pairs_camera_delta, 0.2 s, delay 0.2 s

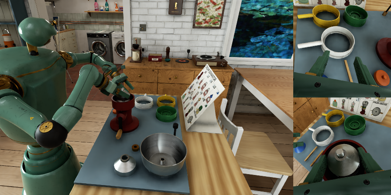R -122 -21 893, 60 37 71, 61 36 -70, 69. L -116 -53 1171, 69 72 -6, -47 39 -79, 56. Base. Camera 593, 1 -89 -45

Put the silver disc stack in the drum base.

R: position x=+0 y=+18 z=+9 grip=-10 | L: position x=+0 y=+0 z=+0 | base forward=+0 left=+0 turn_left=+0.0
